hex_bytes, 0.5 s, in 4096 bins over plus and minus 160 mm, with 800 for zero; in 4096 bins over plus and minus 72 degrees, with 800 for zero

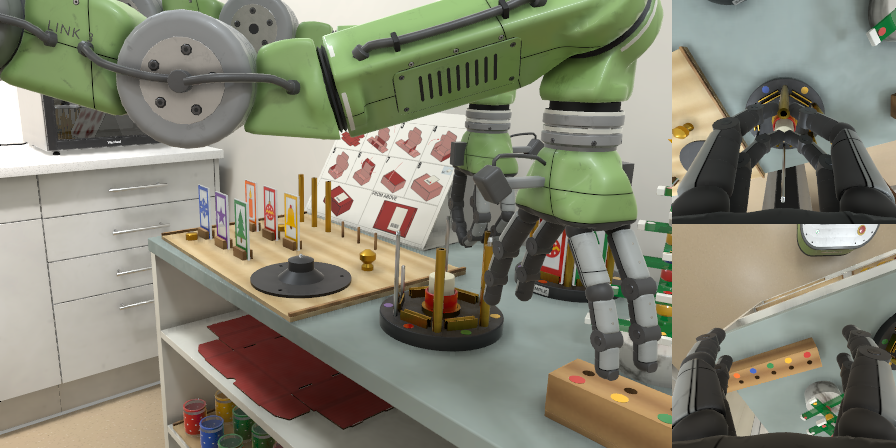R 195 206 471, 0 100 0, -33 0 94, 126, tips 18 -74 147, 18 74 147, -18 74 147, -18 -74 147. L 203 225 804, -1 100 2, 26 2 -97, 8, tips 18 11 147, 18 -13 147, -18 -6 146, -18 7 146. Base. Camera 353, 0 25 97, 100 -1 0

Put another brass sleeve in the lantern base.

800800800800800800000800800800800800800800800800800800800800800800800800800CF180087D7F78007937F880075C806800892806800800800
